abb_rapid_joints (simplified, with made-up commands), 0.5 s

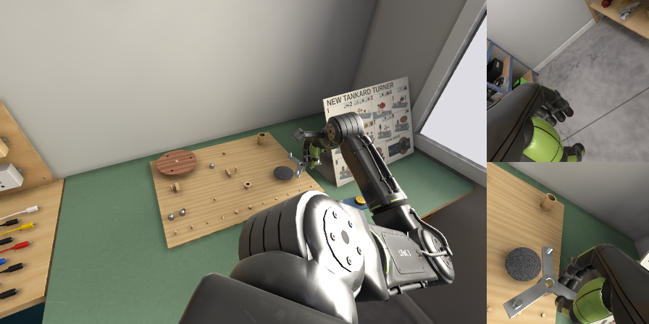R joints -49 28 86 106 49 -77 11, 47 -701 103, 0 -1 -100, 43 -90 1, 13, tips 15 33 124, 23 61 125, 7 61 125, -10 42 56, -22 42 51. L joints -47 59 93 132 68 -109 41, 221 532 285, 1 1 -100, -71 -71 -1, 41, tips 15 -19 124, 21 -75 125, 4 -75 125, -13 -75 121, -28 -76 109. Torso joints 464. Base. Head -70 40. Camera 47 -80 593, 26 -72 -64, -94 -34 0
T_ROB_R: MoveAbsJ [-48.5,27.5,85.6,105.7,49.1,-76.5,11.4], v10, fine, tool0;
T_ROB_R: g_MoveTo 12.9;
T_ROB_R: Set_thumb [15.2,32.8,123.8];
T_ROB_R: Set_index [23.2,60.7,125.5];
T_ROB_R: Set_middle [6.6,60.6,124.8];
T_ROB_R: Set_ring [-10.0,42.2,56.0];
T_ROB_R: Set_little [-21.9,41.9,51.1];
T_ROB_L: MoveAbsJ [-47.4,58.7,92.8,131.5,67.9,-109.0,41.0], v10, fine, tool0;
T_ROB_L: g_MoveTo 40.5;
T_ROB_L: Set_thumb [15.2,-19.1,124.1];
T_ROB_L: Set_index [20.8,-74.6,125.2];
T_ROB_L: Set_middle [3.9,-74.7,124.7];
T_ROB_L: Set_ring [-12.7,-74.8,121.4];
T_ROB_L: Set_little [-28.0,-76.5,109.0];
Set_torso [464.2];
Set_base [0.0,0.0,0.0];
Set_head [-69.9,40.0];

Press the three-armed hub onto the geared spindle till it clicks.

T_ROB_R: MoveAbsJ [-47.3,12.1,104.6,116.0,63.1,-88.9,-10.5], v300, fine, tool0;
T_ROB_R: g_MoveTo 0.0;
T_ROB_R: Set_thumb [16.9,51.0,117.4];
T_ROB_R: Set_index [21.8,50.7,122.2];
T_ROB_R: Set_middle [6.0,53.1,121.5];
T_ROB_R: Set_ring [-10.5,41.8,56.6];
T_ROB_R: Set_little [-21.4,41.5,51.2];
T_ROB_L: MoveAbsJ [-47.5,58.8,92.6,131.5,67.8,-108.9,41.1], v10, fine, tool0;
T_ROB_L: g_MoveTo 40.4;
T_ROB_L: Set_thumb [15.2,-19.2,124.1];
T_ROB_L: Set_index [21.1,-74.8,125.0];
T_ROB_L: Set_ring [-12.5,-74.6,121.1];
T_ROB_L: Set_little [-27.9,-76.5,109.0];
Set_base [-0.1,0.1,0.0];
